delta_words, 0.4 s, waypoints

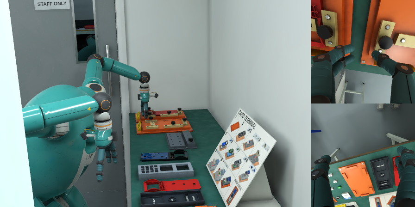R -190 549 1246, 0 100 1, 17 -1 99, 126, tips 0 -75 146, 12 74 147, -12 74 147. L -85 660 2267, -1 100 5, 17 6 -98, 33, tips 0 26 145, 12 -25 147, -12 -25 146. Base. Camera 720, -1 25 97, 100 4 0

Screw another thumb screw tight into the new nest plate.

R right 0 L right 37 down 2 near 8 open 1t500500500i500500500m500500500 B500500501
